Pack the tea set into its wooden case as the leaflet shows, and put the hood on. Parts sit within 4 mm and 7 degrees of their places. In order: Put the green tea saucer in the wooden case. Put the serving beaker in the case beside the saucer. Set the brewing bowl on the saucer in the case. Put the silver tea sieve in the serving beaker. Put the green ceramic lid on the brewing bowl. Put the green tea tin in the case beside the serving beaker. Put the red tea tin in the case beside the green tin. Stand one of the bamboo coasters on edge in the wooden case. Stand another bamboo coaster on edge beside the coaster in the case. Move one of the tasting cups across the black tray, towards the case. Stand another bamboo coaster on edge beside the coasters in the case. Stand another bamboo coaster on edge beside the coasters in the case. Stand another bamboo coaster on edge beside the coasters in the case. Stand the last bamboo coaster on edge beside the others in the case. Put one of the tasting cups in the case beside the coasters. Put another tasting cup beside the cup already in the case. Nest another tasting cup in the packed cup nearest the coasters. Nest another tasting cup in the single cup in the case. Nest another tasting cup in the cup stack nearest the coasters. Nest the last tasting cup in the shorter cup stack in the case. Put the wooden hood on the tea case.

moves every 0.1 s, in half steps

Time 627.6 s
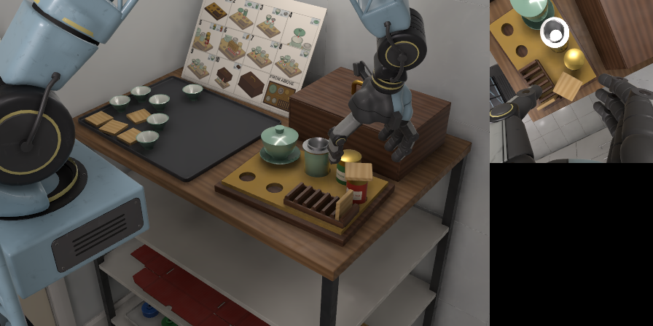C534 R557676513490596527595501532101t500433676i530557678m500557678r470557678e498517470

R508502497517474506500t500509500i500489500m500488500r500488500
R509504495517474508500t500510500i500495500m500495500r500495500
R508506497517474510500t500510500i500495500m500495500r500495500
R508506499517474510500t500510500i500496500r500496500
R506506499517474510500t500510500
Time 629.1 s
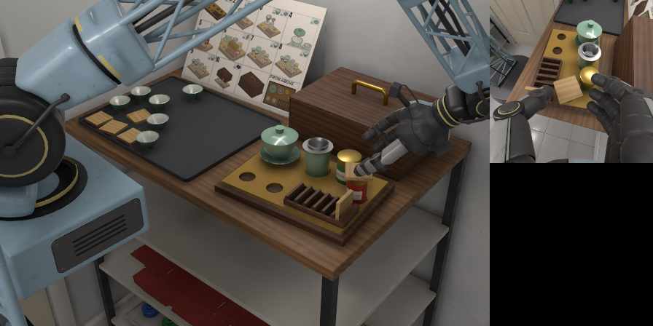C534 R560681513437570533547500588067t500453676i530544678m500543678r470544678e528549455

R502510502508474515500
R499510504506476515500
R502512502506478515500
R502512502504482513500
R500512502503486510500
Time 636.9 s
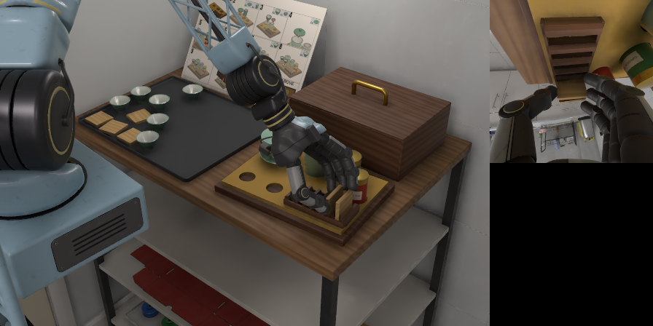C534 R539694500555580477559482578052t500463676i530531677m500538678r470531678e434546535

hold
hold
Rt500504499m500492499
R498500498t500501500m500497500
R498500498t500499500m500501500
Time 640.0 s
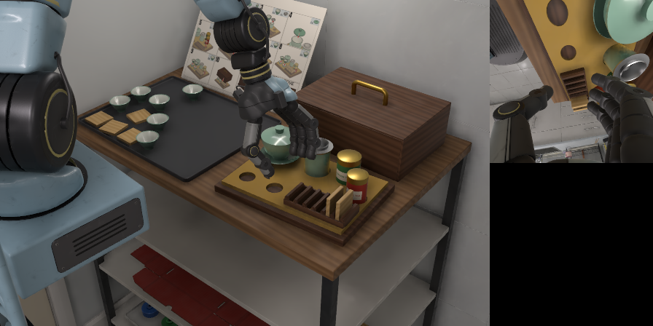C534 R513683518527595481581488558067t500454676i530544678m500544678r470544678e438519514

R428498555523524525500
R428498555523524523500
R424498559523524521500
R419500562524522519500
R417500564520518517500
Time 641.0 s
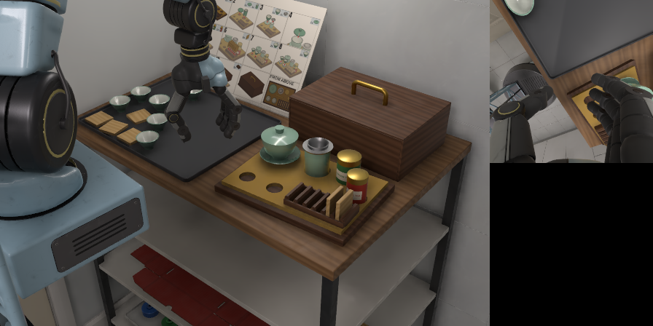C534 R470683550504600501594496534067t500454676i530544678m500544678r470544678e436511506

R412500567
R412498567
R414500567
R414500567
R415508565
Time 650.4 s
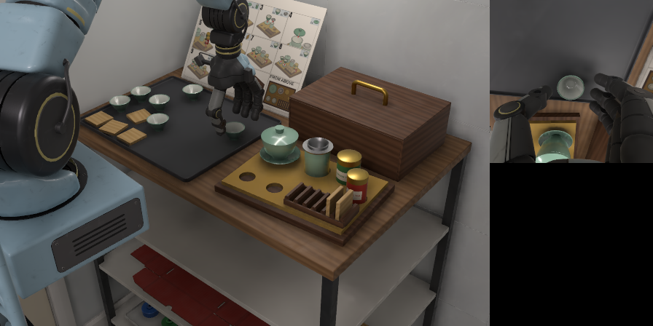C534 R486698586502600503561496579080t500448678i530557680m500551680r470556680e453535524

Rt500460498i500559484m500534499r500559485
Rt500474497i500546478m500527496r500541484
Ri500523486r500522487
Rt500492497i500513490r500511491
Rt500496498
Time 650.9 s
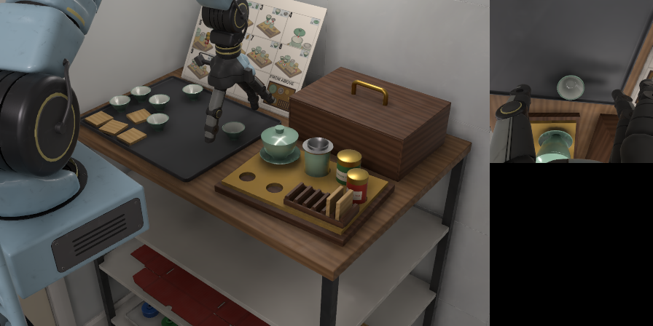C534 R486698586502600503561496579152t500410677i530622660m500590678r470618663e453535524

R498498500t500499499m500499500r500507494
R490494501500494500500t500504500m500495500
R478488501500486500500t500508500m500492500
R468486500500482500500t500510499m500490499
R462488501500478500500t500510499m500490499
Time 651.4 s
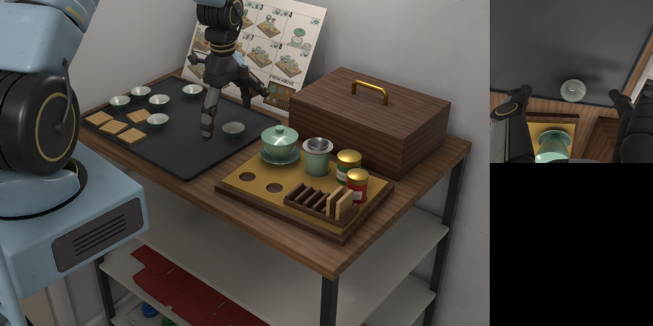C534 R482696586501600504554496584142t500416677i530625657m500581679r470624657e451533523

R457494502498476500500t500508499m500490499
R455496502498474500500t500507500m500490500
R453496504500474500500t500506500m500490500
R455496502500474502500t500507500m500489500
R457498502498474502500t500507499m500489500
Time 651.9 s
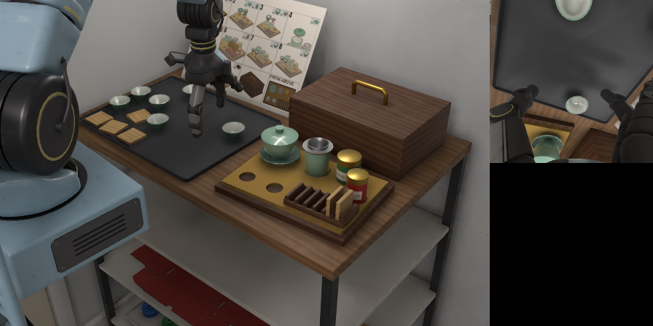C534 R471695587501600503534497594115t500427676i530625657m500565678r470625657e448531522

R457500502498474500500t500508499m500489500
R457500502500474500500t500508499m500489500
R458500500500474500500t500508500m500488500
R462500501500474500500t500509500m500488495
R459500503500474500500t500509500m500488490
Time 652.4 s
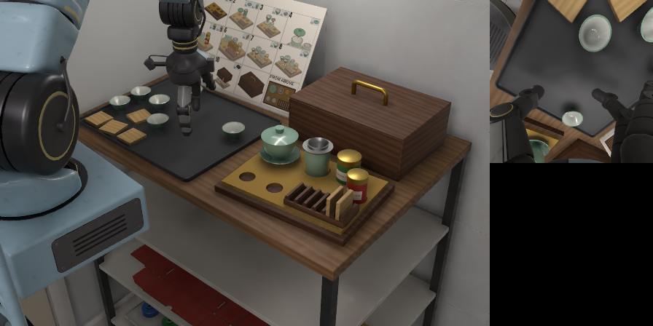C534 R461695587500600503512497599090t500437676i530625657m500550678r470625657e445530522

R459500503498474502500t500510500m500495495
R459500503498474502500t500509500m500497494
R461500503500472500500t500509498m500499497
R461498503500472500500t500510493
R460498501500474500500t500508494m500499499
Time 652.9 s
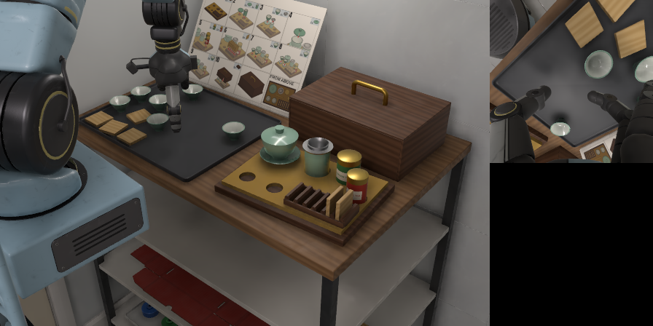C534 R449695588499600502485498599064t500452674i530625657m500539668r470625657e442529522

R462500501500474500500t500504502i500498501m500494499r500499501
R459500503498474500500t500500499i500499500m500501500r500500499
R459498503498474500500t500503496i500500499m500501500
R459500503500474500500t500505497i500499501m500496499r500499501
R460500501500474500500t500501497i500501499m500501501r500503497
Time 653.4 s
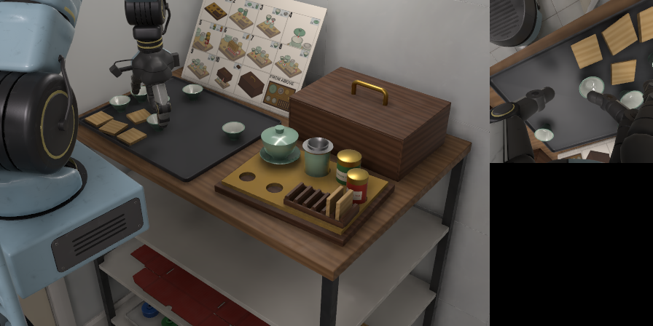C534 R438695588499600501462499593056t500458669i530624657m500538667r470620661e439529523

R457502502500474500500t500500497m500502501r500504497
R455504504500474500500r500504496
R455508502500474500500m500502500
R457510502500474500500t500499499r500502498
R462518501498474500500
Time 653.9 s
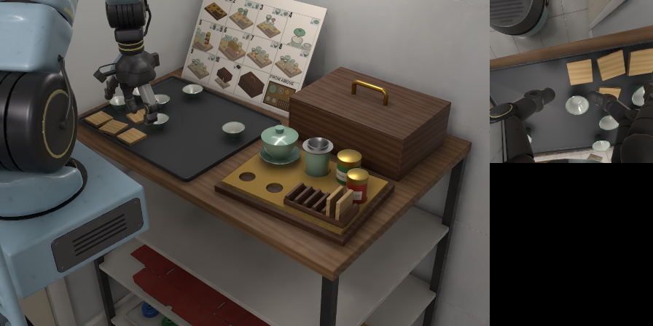C534 R427697589499600501441499581057t500459666i530624657m500539668r470625657e435530525

R467524502498476500500
R476528501500480500500
R484526502502484500500
R490526499500488500500
R494524499500490500500
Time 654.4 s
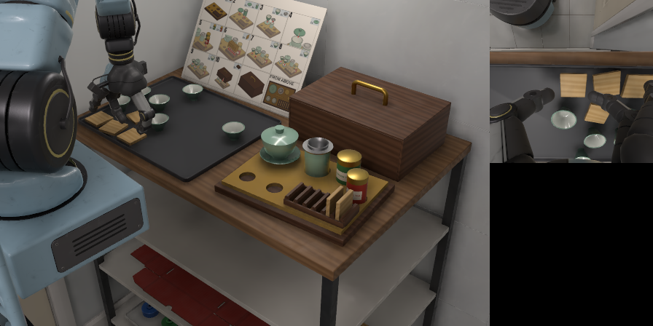C534 R421703589500600500428500569058t500458666i530624657m500540668r470625656e433536529

R498514500
hold
hold
R502506500
R502514500
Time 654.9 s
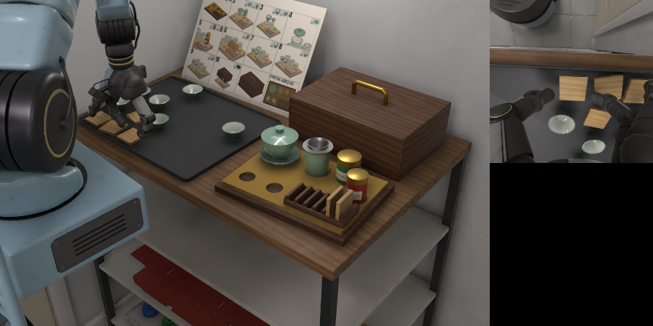C534 R421706589500600500426500568058t500458666i530624657m500540668r470625656e433537530

R500518500
R502514498
R509508491
R516504482
R514500486
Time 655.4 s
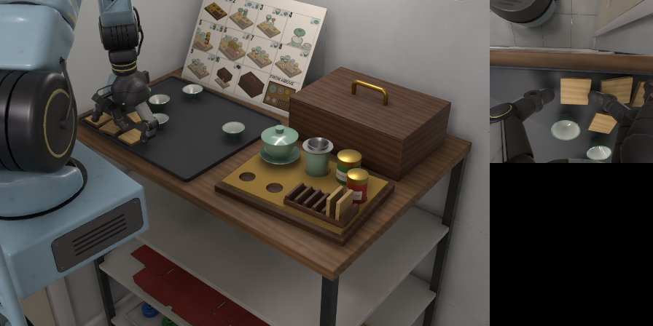C534 R423709587500600500426500568058t500458666i530624657m500540668r470625656e434539531

hold
R498496502505500507500
R495496505511500511500
R500502502509502509500
R500510500
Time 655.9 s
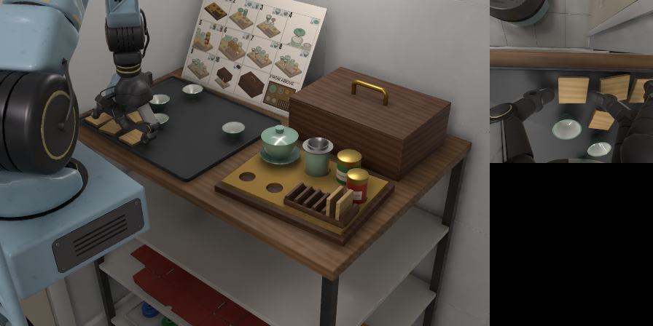C534 R423709587494600505427492568058t500458666i530624657m500540668r470625656e440538529

R496510499
R500504500
hold
hold
R500506500t500502498m500498497
R500508500t500505493m500495492
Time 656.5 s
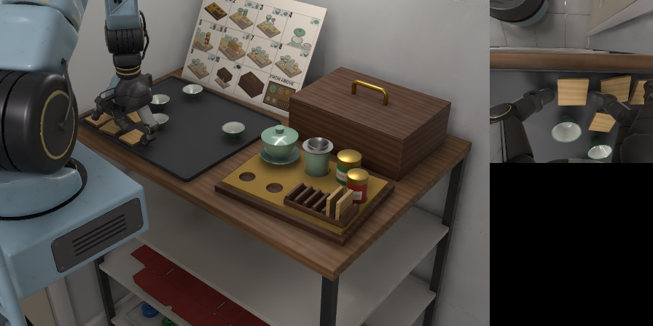C534 R423710587494600505427492568055t500460664i530624657m500538666r470625656e440539530

R500510500m500495493
R500510500m500495496
Rt500501498m500495499
Rt500499504m500498500r500499501
Rt500500506i500499502m500496499r500495504
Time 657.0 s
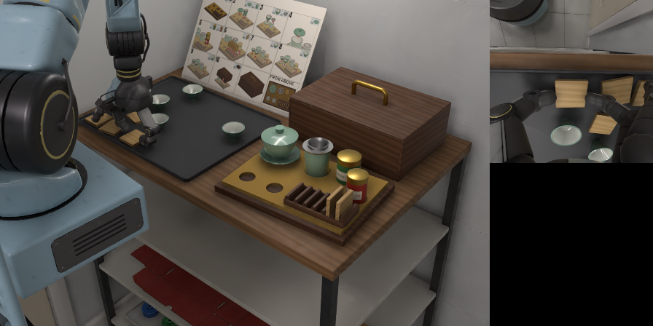C534 R423711587494600505427492568048t500462659i530624657m500533661r470625657e440540530

R500498500i500497503r500493506
R500494500t500504499i500494505m500494498r500493506
R500490500t500505497i500493506m500493498r500493506
R500482500t500505496i500492506m500492497r500492506
R500474498t500505497i500492506m500492497r500494504
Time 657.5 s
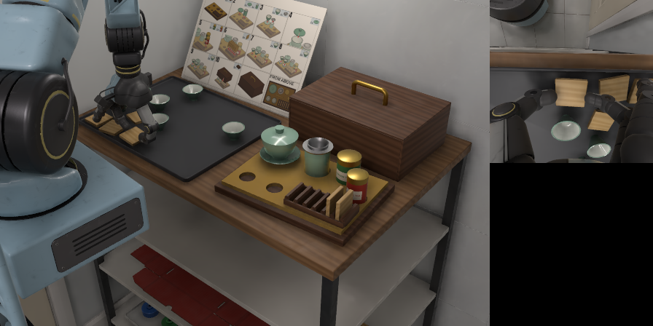C534 R423709588494600505427492568046t500464660i530617663m500533660r470615665e440538529

R502458498500498500500t500505497i500492506m500491497r500496503
R506442497500496500500i500492505r500495503
R520424488500494500500t500506497i500493505m500490496r500494503
R537416479500490500500t500507497i500494504m500489496r500495503
R559424467498490500500i500494503m500488496r500494504
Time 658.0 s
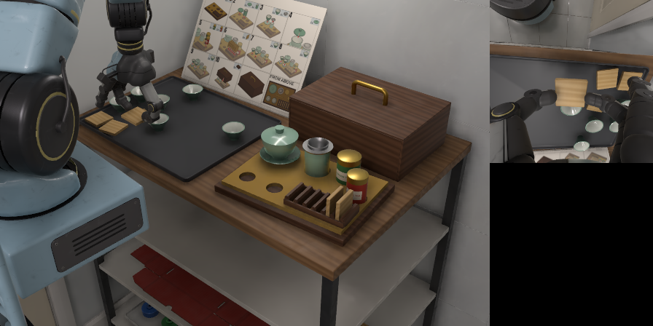C534 R428691584494600506423492564046t500463660i530605671m500533660r470606671e444526520

R574440457498490500500t500508497i500496502r500492504e546452442
R585460451498490500500i500496502m500487496r500494503
R589472449498488500500i500494503r500496502
R592484446498488500500r500496502
R592492446498488498500
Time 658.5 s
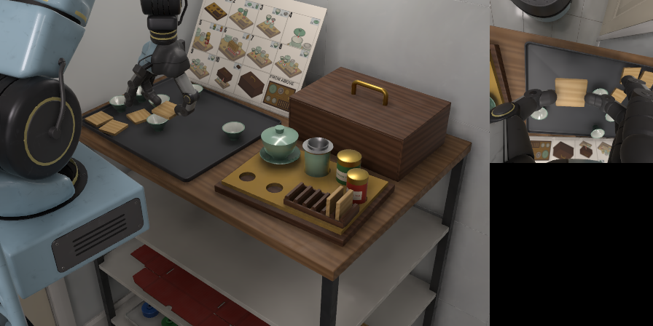C534 R451683572494600504417493555046t500463660i530597675m500532661r470597675e458517506

R592498446498488498500i500497501r500496501
R594500446498488498500
R596500446498488498500
R594500446498488498500
R592500446498488500500
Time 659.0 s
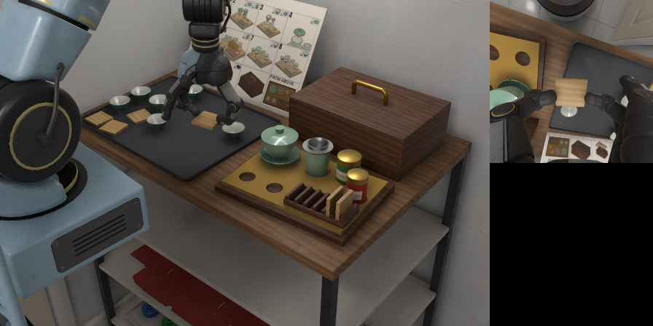C534 R475682558496600503411495546046t500463660i530595676m500532661r470594676e473515495

R592500446498486498500
R594500446498486498500
R592500446498488498500
R592500446498488498500
R592500446498488498500
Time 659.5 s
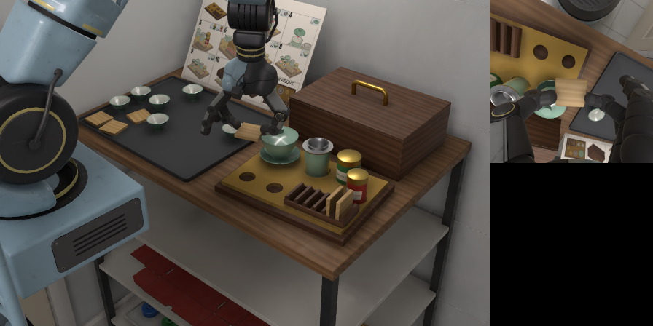C534 R500682544497600501406496534046t500463660i530595676m500532661r470594676e487516482

R592498446498488498500
R594500446500488498500
R594500446500488498500
R594500446498488498500
R592500448498488498500
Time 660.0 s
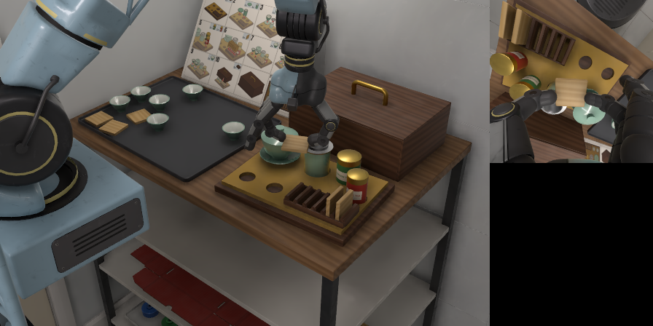C534 R525682530498600500403498523046t500463660i530595676m500532661r470594676e499518469

R592500446500490498500
R594500446500490498500
R590500445500490498500
R583504452500490498500
R574508457499492496500
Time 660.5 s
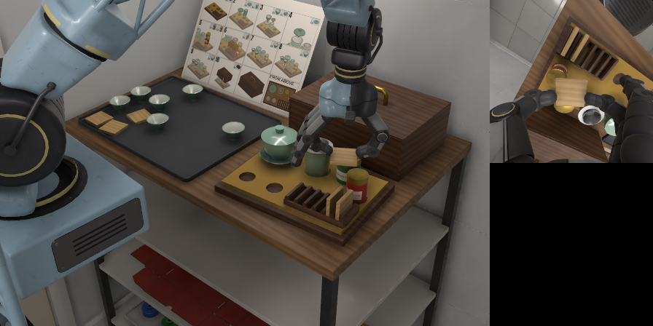C534 R548683517499600501401499514046t500463660i530595676m500532661r470594676e510523455

R551518468498494498500
R528524484
R511518495
R504506499500500498500
hold
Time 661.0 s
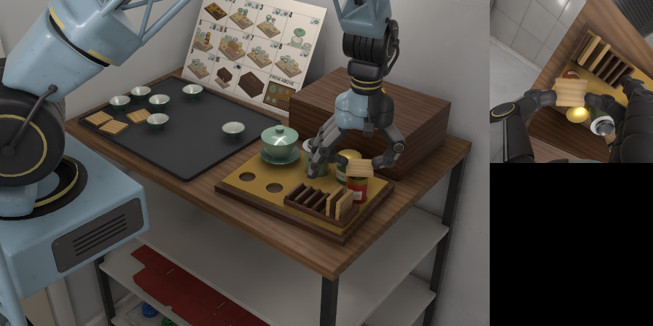C534 R554687514500600500401500512046t500463660i530595676m500532661r470594676e514527453

hold
R498506500
R496512501
R498514500
R500510500
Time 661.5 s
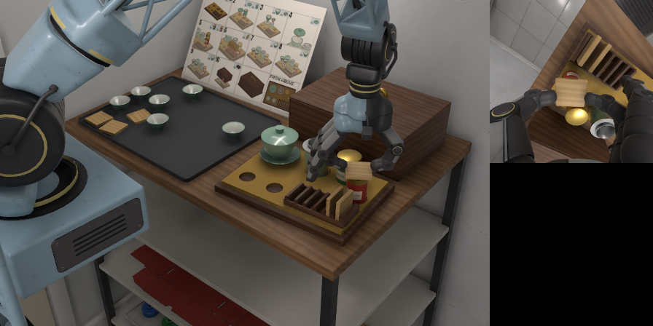C534 R554689514500600500401500512046t500463660i530595676m500532661r470594676e514528454

R500506500
hold
hold
hold
R500498500t500506498m500491497
R500496500t500502499m500497499
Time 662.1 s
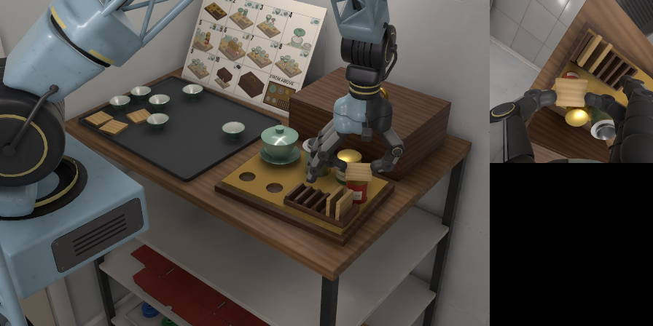C534 R554689514500600500401500512046t500463660i530595676m500532661r470594676e515528454

R500492500t500500501m500501500
R500490500t500499500
R500486500t500499501
R500482500t500496505i500509496m500505503r500509496
R500474498t500493510i500517491m500508508r500519490
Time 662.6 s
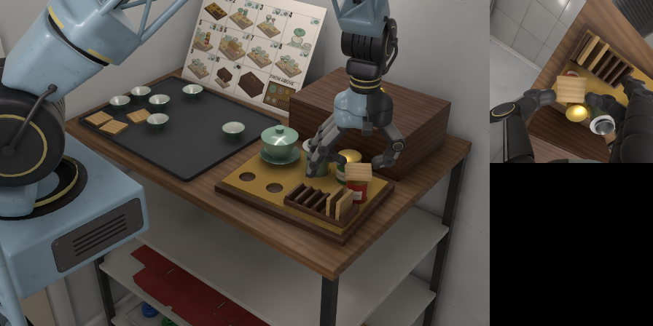C534 R554686514500600500401500512052t500461663i530599674m500536663r470599674e513526453

R500470498t500491513i500517490m500509512
R500470500t500494508i500516489m500506509r500516489
R500472500t500495504i500514489r500513490
R498482500t500500499i500511492r500511492
Rt500498500i500507495
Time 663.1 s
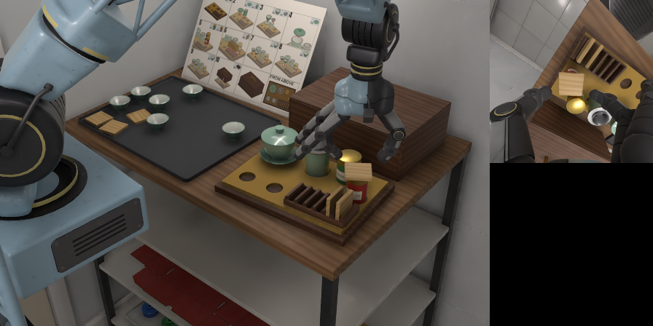C534 R554679514500600500401500512069t500452673i530621659m500544673r470622659e510522451

Rt500502498r500503498
Rt500503498i500501499
Rt500503499
Rt500495502i500496503m500507503r500495504
Rt500478507i500485511m500518506r500485511
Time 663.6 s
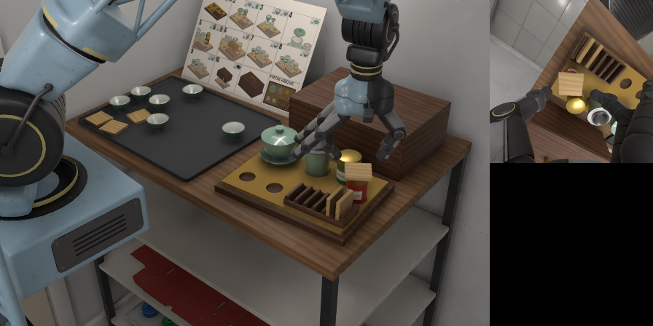C534 R554679514500600500401500512073t500451673i530622659m500547675r470620661e510523451

Rt500467506i500476516m500531506r500475516
Rt500461501i500472516m500538501r500479512
Rt500471498i500479511m500527499r500489505
Rr500498500
Rm500506499r500503497
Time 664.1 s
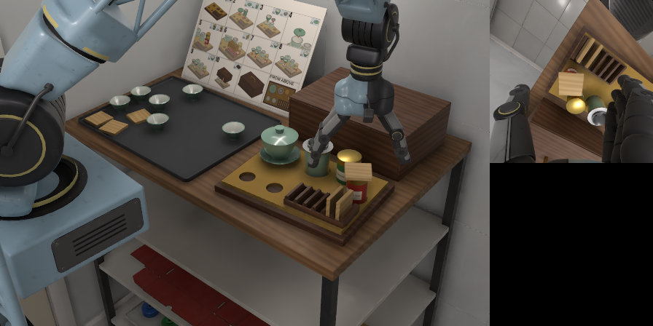C534 R554679514500600500401500512152t500408676i530591678m500589678r470589680e511523451

Rt500498499r500504497
R500500500500502500500t500501500i500497501m500498500r500500498
R502496502494510501500t500505500i500494500m500494500r500497497
R502490502490520503500t500508500i500491500m500491500r500493497
R501488504485528504500t500510500i500490500m500490500r500492498
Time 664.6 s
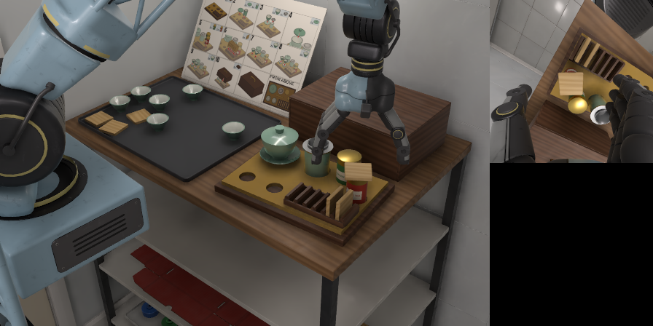C534 R554678514498600496402499522145t500414677i530582678m500582678r470582679e510523453

R500488500483532504500t500510500i500490500m500490500r500492499
R502490500481532506500t500509499i500490499m500490499r500491499
R502490502483532508500t500507499i500490499m500490499r500491499
R504492503483532508500t500506499i500490500m500489500r500490500
R504490501483532510500t500506499i500490500m500489500r500490500
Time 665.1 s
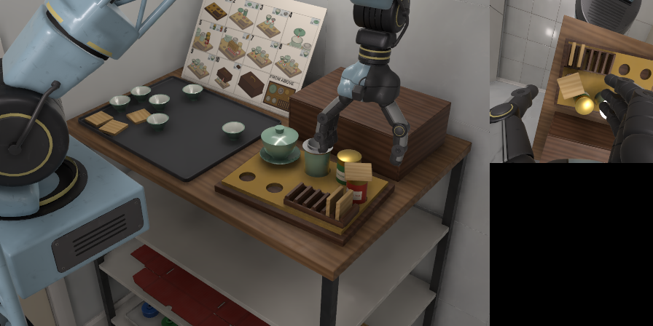C534 R554676514490598483412499547119t500425676i530568678m500567678r470569678e509525462

R504490501485532510500t500508500i500489500m500489500r500489500
R506492501485532510500t500509500i500488500m500489500r500489500
R506494501486532512500t500509500i500488500m500489500r500489500
R506492503486532514500t500509500i500489500m500488500r500489500
R506494499486532514500t500509500i500490500m500495500r500488500
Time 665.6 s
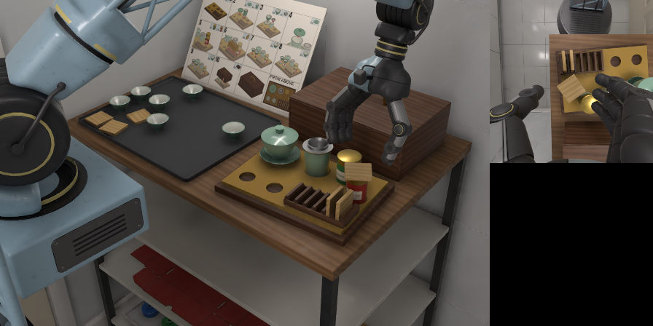C534 R555673514473593475431499573088t500437676i530549678m500549678r470551678e513532467

R508494499488532515500t500510500i500495500m500495500r500495500
R510496499490532515500t500511500i500496500m500496500r500495500
R512496498490532515500t500510500r500497500
R511500495490532517500t500499500i500499500m500499500r500499500
R510502497492532517500t500505500i500496500m500496500r500495500
